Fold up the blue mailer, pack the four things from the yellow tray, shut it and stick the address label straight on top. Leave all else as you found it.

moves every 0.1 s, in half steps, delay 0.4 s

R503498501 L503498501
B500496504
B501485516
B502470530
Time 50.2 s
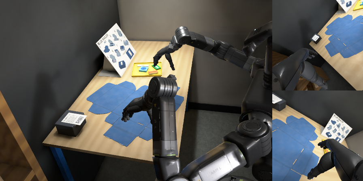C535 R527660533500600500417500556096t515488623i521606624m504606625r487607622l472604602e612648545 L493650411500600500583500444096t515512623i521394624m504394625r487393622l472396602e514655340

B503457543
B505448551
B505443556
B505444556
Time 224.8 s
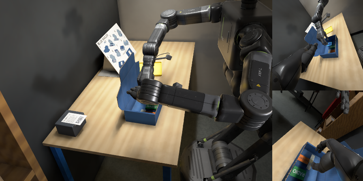C535 R503672494499600499465499406042t515518624i523575625m506575625r490541563l478540557e542609588 L498647426496598517525518405030t555396574i527357597m504346602r482355597l460377586e577615377

R518446598493528507500r500499501e564476584
R518454600491528507500e572482579
R517460603491530507500
R519468604491530507500
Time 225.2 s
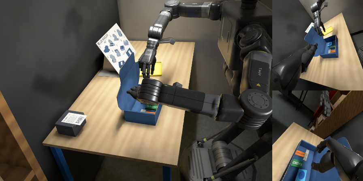C535 R505656510493600494451492413042t515518624i523575625m506575625r490541565l479540559e550600606 L498646426496598517525518405030t555396574i527357597m504346602r482355597l460377586e577615377

R518470609491530507500
R520476608493530507500
R520480608493532507500
R519484608491532507500
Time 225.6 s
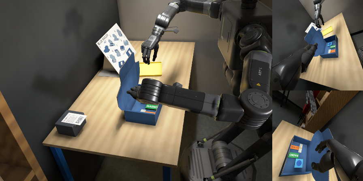C535 R509646531486599490434483426042t515518624i523575625m506575625r490540566l478540559e566597624 L498647426496598517525518405030t555396574i527357597m504346602r482355597l460377586e577615377

R518488609491532507500
R518492611491532509500
R519496602491530509500
R513496563495518505500
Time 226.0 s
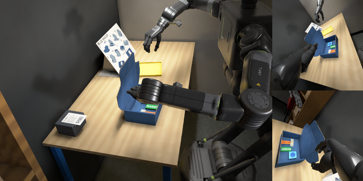C535 R512640554478597488421475445042t515518624i523575625m506575625r490540566l478540559e587598637 L498646426496598517525518405030t555396574i527357597m504346602r482355597l460377586e576615377

R504498526
hold
hold
hold
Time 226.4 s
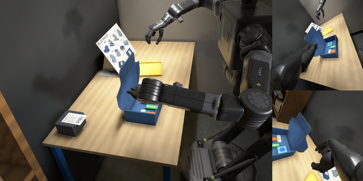C535 R515639576469594488412466466042t515518624i523575625m506575625r490540566l478540559e610599643 L498646426496598517525518405030t555396574i527357597m504346602r482355597l460377586e576615377

hold
hold
L500498502
L498498502
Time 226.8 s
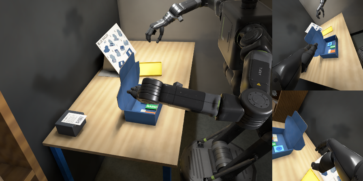C535 R516639579468594488411466469042t515518624i523575625m506575625r490540566l478540559e613599643 L498646426496598517525518405030t555396574i527357597m504346602r482355597l460377586e576615377

hold
hold
hold
Rt504502500i501504500m500501500
Rt529517498i502520499m500513503r500499504l501500501
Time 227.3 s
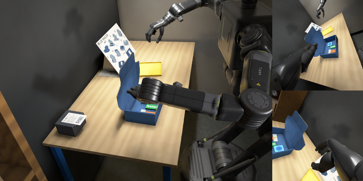C535 R516639579468594488411466469042t515518624i523575625m506575625r490540566l478540559e613599643 L498646426496598517525518405030t555396574i527357597m504346602r482355597l460377586e576615377

Rt549538485i502541492m500540501r498509534l500500517
Rt546556468i502555478m499559489r494550554l493521540
Rt517563457i501544475m498558476r493594531l482564536
Rt490551462m498535478r494593494l482576510
Rt488526479i500509490l488557485
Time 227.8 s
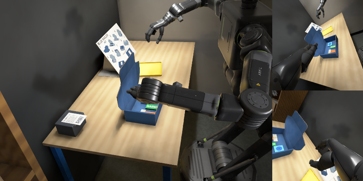C535 R516639579468594488411466469044t535527624i525589625m506584628r490539570l479539561e613599643 L498646426496598517525518405030t555396574i527357597m504346602r482355597l460377586e576615377

Rt489510494i500504496m500506494r500517486l497524484
Rt494503500r500504495l500509491
B499503497
B497513489
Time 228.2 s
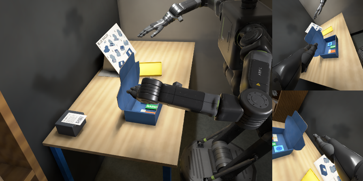C535 R516639579468594488411466468035t568593581i526640601m505648608r483627612l462597603e613599643 L498646426496598517525518405030t555396574i527357597m504346602r482355597l460377586e576615377

B494527479
Rt501500500 B492540469
B490548463
B489551460
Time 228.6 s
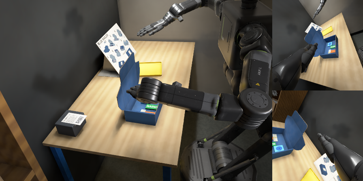C535 R516639579468594488411466469030t556604574i526644597m505654602r482644597l460623585e613599643 L497646427496598517525517405030t555396574i527357597m504346602r482355597l460377586e576615377

Rt497501500 B489551460
B491545464
B493536471
Rt501500500 B495524481
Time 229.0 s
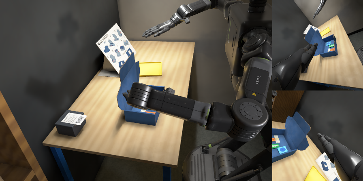C535 R524639571467594491409466477030t557603574i526644597m505654602r482645597l460623585e626599627 L493646421498598517517518403030t555396574i527357597m504346602r482355597l460377586e567615365

R499502509
hold
Rt501500500
hold
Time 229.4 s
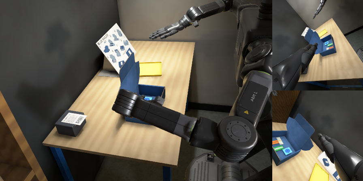C535 R534638559466594495407466487029t554605574i526644597m505654602r482645597l460623585e642599605 L486646413500598518505518402030t555396574i527357597m504346602r482355597l460377586e553615351

hold
Rt497501500
Rt496501500
Rt497501500
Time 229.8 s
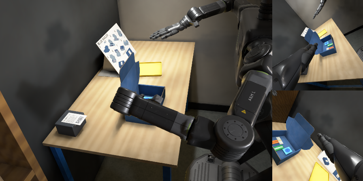C535 R535639560466594495407466488030t556604574i526644597m505654602r482645597l460623585e644599602 L486646415500598517505517402030t555396574i527357597m504346602r482355597l460377586e551615349

Rt502499500
Rt502499500
hold
Le499508503
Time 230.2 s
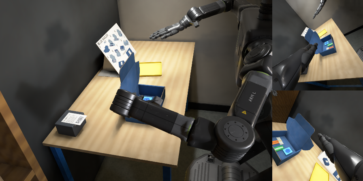C535 R535639559466594495407466488029t554605574i526644597m505654602r482645597l460623585e643599602 L485646413500598518505518402030t555396574i527357597m504346602r482355597l460377586e552615349

Le498522507
Le498532511
Le497540516
Le495544521
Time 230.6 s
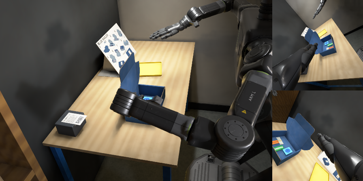C535 R535639559466594495407466488030t555604574i526644597m505654602r482645597l460623585e643599602 L485646414500598518505518402030t555396574i527357597m504346602r482355597l460377586e552615349

Le494546524
Le493546528
Le492546531
Le490540531
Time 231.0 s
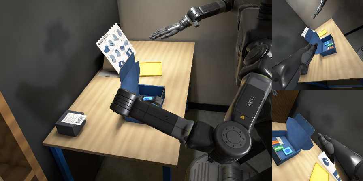C535 R535639559466594495407466488030t555604574i526644597m505654602r482645597l460623585e643599602 L485646414500598518505518402030t555396574i527357597m504346602r482355597l460377586e551621352

hold
hold
hold
hold
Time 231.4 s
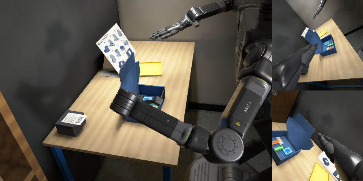C535 R535639559466594495407466488030t555604574i526644597m505654602r482645597l460623585e643599602 L485646414500598518505518402030t555396574i527357597m504346602r482355597l460377586e550631357

Re500508500 Le500500500
hold
Re500514500 Le500500500
hold
Re501516497
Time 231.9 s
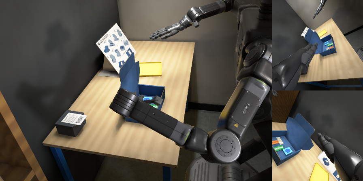C535 R535639559466594495407466488030t555604574i526644597m505654602r482645597l460623585e643599602 L485646414500598518505518402030t555396574i527357597m504346602r482355597l460377586e549634359

hold
Re501518497
Re499518498
Re499520498
